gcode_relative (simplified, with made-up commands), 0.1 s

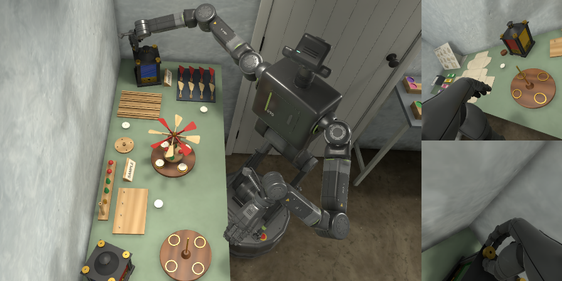R 170 -855 179, 0 0 -100, -30 -96 0, 20, tips 13 29 124, 23 64 125, 6 64 125, -9 40 61, -21 39 55. L 485 203 286, 0 0 -100, -100 0 0, 96, tips 15 12 123, 21 -106 124, 4 -106 125, -13 -107 122, -28 -104 102. Base. Camera 995 432 1521, -45 -37 -81, -74 67 10

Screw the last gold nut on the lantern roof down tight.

T1 G91 G1 X-1.1 Y-0.2 Z0.3 A-0.1 B0.0 C9.3 S23.3
T1 M100 (thumb) 0.0 -2.1 -0.3
T1 M100 (index) -0.2 1.2 0.1
T1 M100 (middle) -0.2 1.1 -0.4
T2 G91 G1 X-0.8 Y0.2 Z0.3
